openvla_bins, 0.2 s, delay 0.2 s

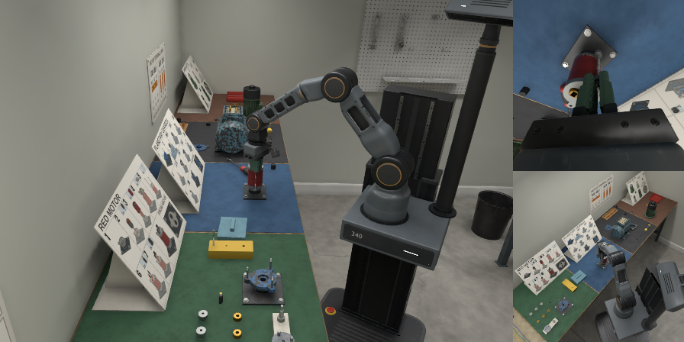R -2 -14 1602, -5 89 45, -60 34 -72, 8. Base. Camera 840, 4 -89 -45

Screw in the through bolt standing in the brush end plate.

128 128 128 123 200 164 0 128 128 128
